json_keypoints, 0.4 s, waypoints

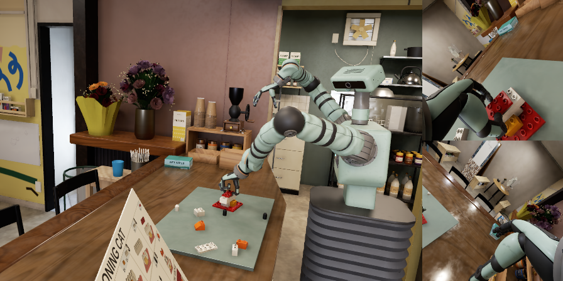R 420 -104 421, 0 0 -100, 100 0 0, 81, tips 13 -10 103, 18 89 104, 3 90 105. L 497 196 62, 2 -5 -100, -98 21 -4, 16, tips 14 -18 91, 14 -58 92, 5 -37 54. Base. Camera 215 1400 526, 29 -94 -19, -95 -31 6
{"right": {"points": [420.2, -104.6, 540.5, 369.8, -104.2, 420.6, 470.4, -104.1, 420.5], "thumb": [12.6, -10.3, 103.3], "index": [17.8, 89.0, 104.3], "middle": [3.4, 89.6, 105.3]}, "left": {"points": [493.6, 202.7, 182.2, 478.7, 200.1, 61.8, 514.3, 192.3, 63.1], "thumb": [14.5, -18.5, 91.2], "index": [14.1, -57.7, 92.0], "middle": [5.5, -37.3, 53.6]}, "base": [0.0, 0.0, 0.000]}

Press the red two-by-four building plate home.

{"right": {"points": [420.9, -103.4, 540.9, 370.3, -103.4, 421.0, 470.9, -103.3, 420.8]}, "left": {"points": [493.6, 201.7, 166.3, 486.1, 198.6, 46.1, 506.9, 193.8, 46.8], "thumb": [15.5, -36.5, 83.2], "index": [18.1, -37.9, 81.0], "middle": [5.5, -37.3, 53.5]}, "base": [0.3, -0.8, 0.000]}
